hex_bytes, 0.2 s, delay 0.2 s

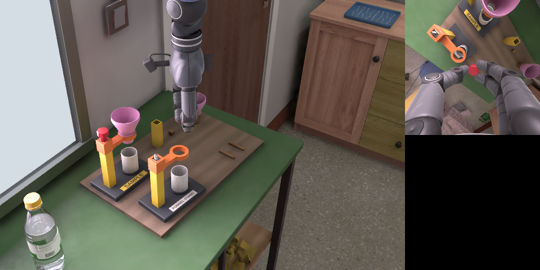R -23 608 835, 0 100 1, -11 -1 99, 12, tips 0 -18 176, 15 17 178, -15 16 178. Base. Camera 804, 1 62 79, 100 -2 0

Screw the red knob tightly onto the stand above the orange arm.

8D372C7847F17F3631FFF800800800800800800800800800800800800
